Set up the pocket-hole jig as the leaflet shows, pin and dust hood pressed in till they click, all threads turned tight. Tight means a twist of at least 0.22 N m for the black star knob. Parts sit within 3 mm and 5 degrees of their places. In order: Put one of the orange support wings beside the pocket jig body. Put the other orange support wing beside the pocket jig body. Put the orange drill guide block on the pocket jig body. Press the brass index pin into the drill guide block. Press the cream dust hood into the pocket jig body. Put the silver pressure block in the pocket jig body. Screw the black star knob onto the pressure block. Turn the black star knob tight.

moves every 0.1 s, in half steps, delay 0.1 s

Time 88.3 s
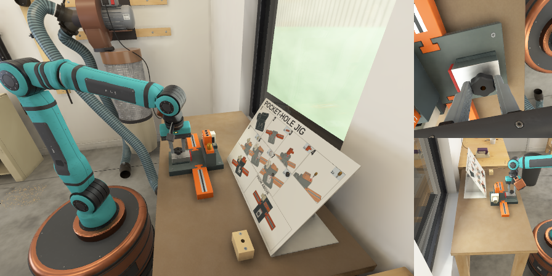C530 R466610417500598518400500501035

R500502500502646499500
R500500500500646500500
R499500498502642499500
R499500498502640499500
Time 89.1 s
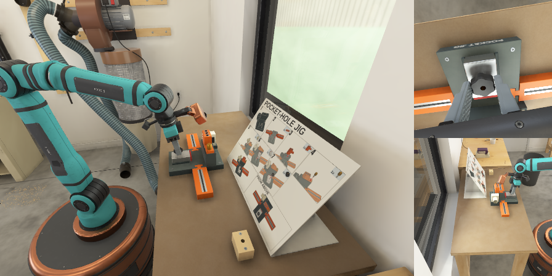C530 R467610417518598501493500600035

R499500498499632498500
R499500498499632498500
R497500500499636498500
R497500500499638498500
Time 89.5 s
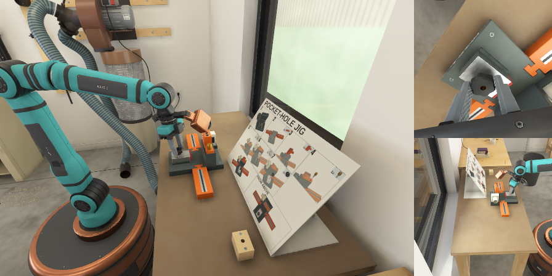C530 R467610417514598489559500581035

R497500500500640500500
R497500500500642500500
R497500500500644500500
R497500500500646500500
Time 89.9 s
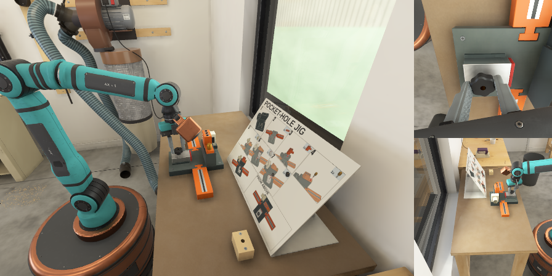C530 R466610417505598483596500529035

R497500500500646500500
R497500500500646500500
R498500501500646500500
R498500501500646500500
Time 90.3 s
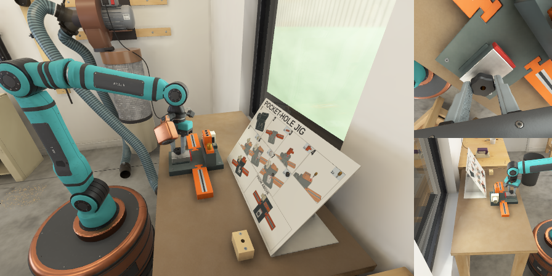C530 R466610417490598485584500446035

R498500501500646500500
R498500501500634500500
R498500501500594500500
R500500500500554500500
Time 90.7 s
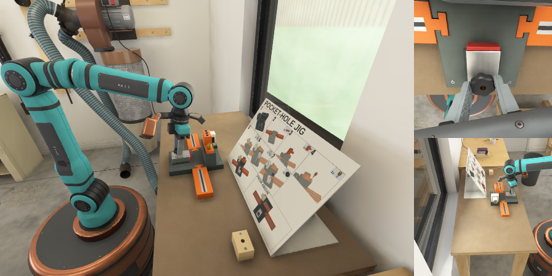C530 R466610417483598496525500403035

hold
hold
hold
R500500500500500500500
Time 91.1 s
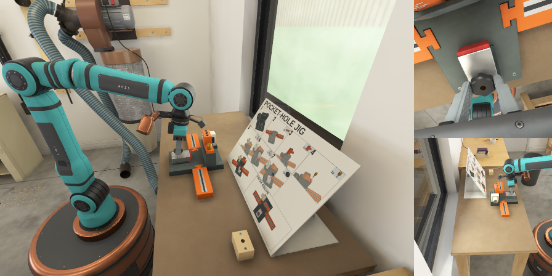C530 R466610417482598498510500400035

R500500500500500500510
hold
hold
hold
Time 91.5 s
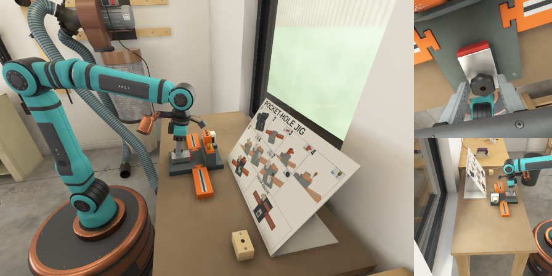C530 R466610417482598498510500400045

R496496501500486500500
R497496500500446500500
R497498500500402500500
R499498498500370500500
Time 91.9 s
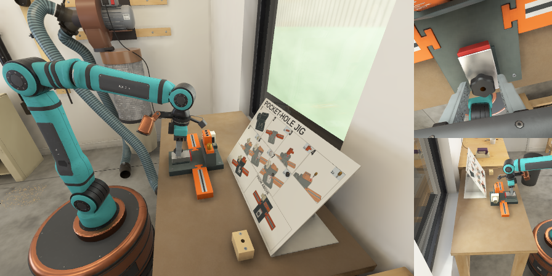C530 R466610417482598496522500402045

R499498498499354498500
R500496500499350498500
R500498500499348498500
R498498501499348498500
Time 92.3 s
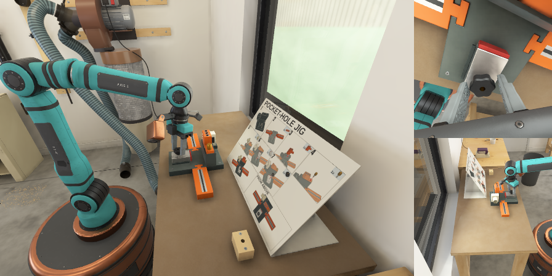C530 R466610417490598485583500444045

R498498501499350498500
R499496498499352498500
R499496498499354498500
R500498500500356497500
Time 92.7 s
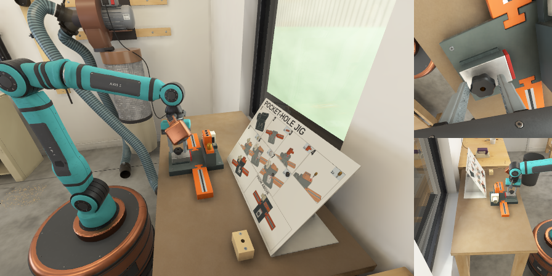C530 R466610417503598482598501521045

R498498501500360497500
R498498501502364499500
R498496501502366499500
R498498501502368499500
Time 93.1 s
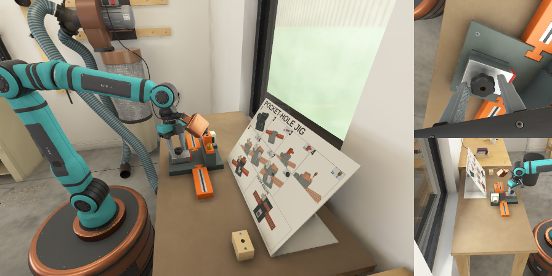C530 R467610417514598489558501582045

R498498501502368499500
R498498501500368497500
R498498501502366499500
R498498501502364499500
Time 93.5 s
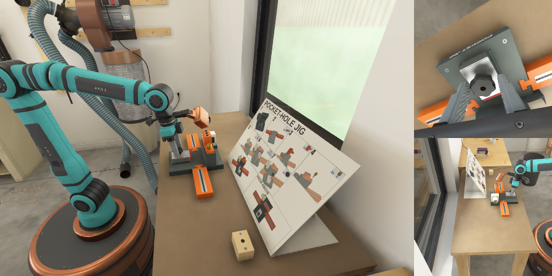C530 R467610417518598501491500600045

R497498500500362500500
R497498500500362500500
R497498500500358500500
R498496501500354500500
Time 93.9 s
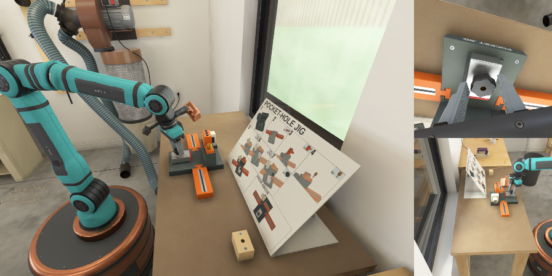C530 R466610417513598512427501569045

R498498501501352502500
R497498500501350502500
R497498500501348502500
R497498500501352502500
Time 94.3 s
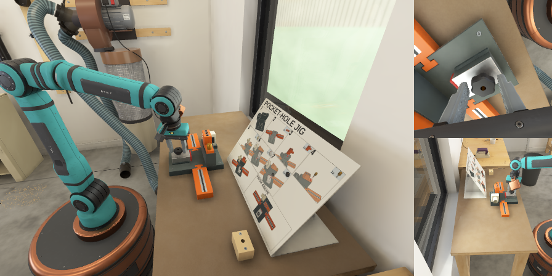C530 R466610417500598518400501497045

R497498500498388501500
hold
R497498500498472501500
hold
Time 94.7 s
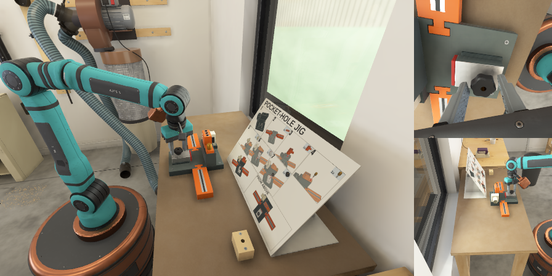C530 R466610417490598515418501443045

hold
hold
R498498501500500500460
R498498501500500500460
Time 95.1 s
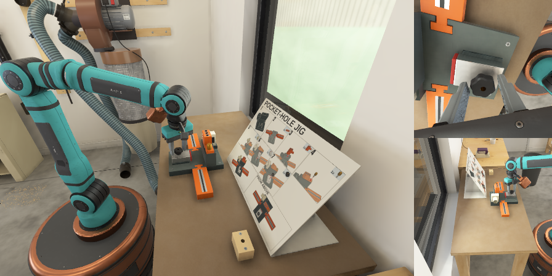C530 R466610417490598515419500441045

R498498501500500500461
hold
R498498501500506500500
R498498501500540500500
R498498501500584500500
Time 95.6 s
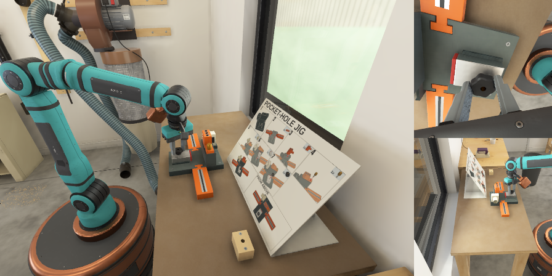C530 R466610417490598515418500442035

R498498501500622500500
R500498500502642499500
R500498500502648499500
R500498500502650499500
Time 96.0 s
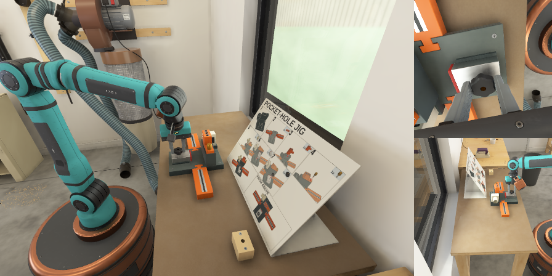C530 R466610417500598518400500499035

R500498500500648500500
R500498500500644500500
R500498500500642500500
R500498500502640499500
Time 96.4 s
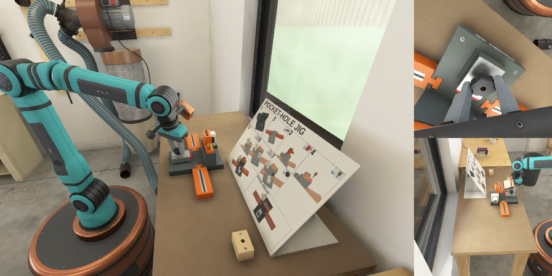C530 R466610417511598514422500563035

R500498500500638497500
R500498500500634497500
R500498500499632498500
R499498498499632498500
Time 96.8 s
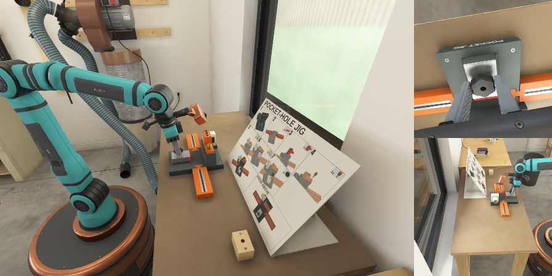C530 R467610417518598501493500600035

R499498498499632498500
R499498498499634498500
R499498498499636498500
R499498498499638498500
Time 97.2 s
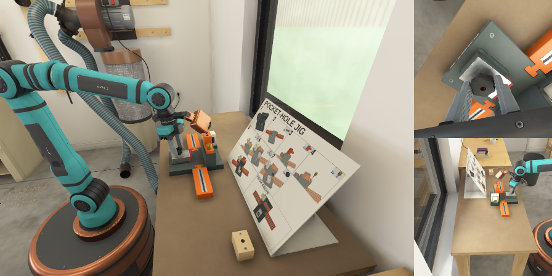C530 R466610417514598489559500581035

R499498498500640500500
R499498498500644500500
R499498498500648500500
R499498498500650500500
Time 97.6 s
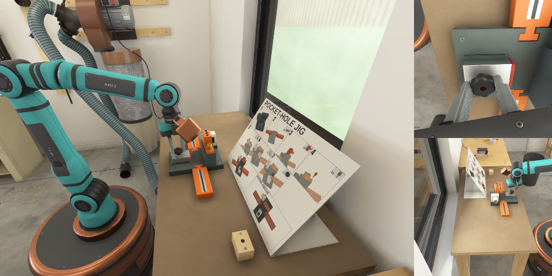C530 R466610417503598483598500519035

R497498500500650500500
R497498500500652500500
R497498500500652500500
R497498500500652500500
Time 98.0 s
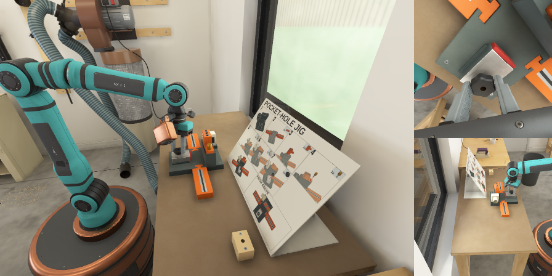C530 R466610417491598485587500451035

R497498500500650500500
R497498500498624501500
R497498500498580501500
hold
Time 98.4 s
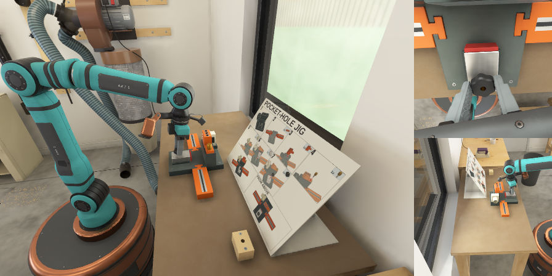C530 R466610417483598496521500402035

R497498500500514500500
hold
hold
R497498500501500502510
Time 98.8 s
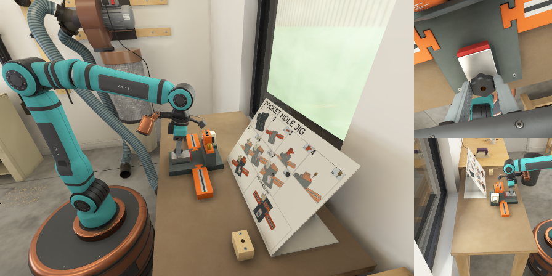C530 R466610417483598498510500401035

hold
hold
hold
hold
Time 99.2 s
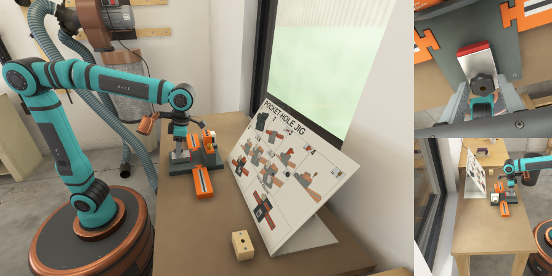C530 R466610417482598499510501401045

R500498500499472498500
R500498500499428498500
R500498500499388498500
R499496498500362500500
